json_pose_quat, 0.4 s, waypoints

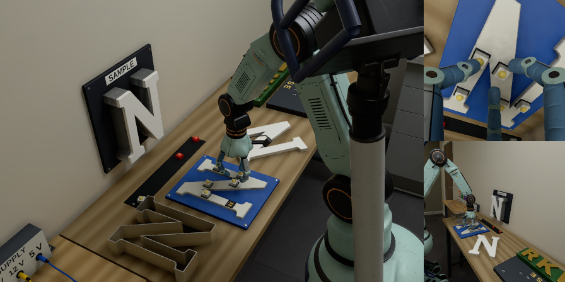R 323 -163 906, 1 0 -100, 14 99 0, 42, tips 0 -29 146, 25 14 146, -25 14 147. Base. Camera -49 793 1798, 34 -72 -60, -92 -39 -5
{"arm": {"position": [0.323, -0.163, 0.906], "rotation": [0.003, 0.073, 0.997, 0.001], "gripper": 0.042, "thumb": [0.000, -0.029, 0.146], "index": [0.025, 0.014, 0.146], "middle": [-0.025, 0.014, 0.147]}, "base": [0.000, 0.000, 0.000]}

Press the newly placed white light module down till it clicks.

{"arm": {"position": [0.322, -0.160, 0.884], "rotation": [0.002, 0.073, 0.997, 0.002], "index": [0.026, 0.015, 0.146]}}
